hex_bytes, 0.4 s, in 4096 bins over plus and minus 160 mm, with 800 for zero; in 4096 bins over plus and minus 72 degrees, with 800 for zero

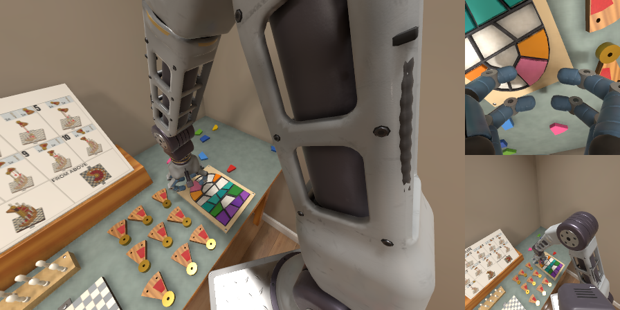R -160 476 344, -6 99 12, -90 0 -44, 47, tips 19 -38 140, 18 25 130, -18 18 128, -18 -17 128. Base. Head -12 44. Camera 1322, 0 70 72, 100 0 0

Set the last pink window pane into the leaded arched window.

3708A17F28537F0A437677F47CB80A80084384980088E87C800767871800800800800800
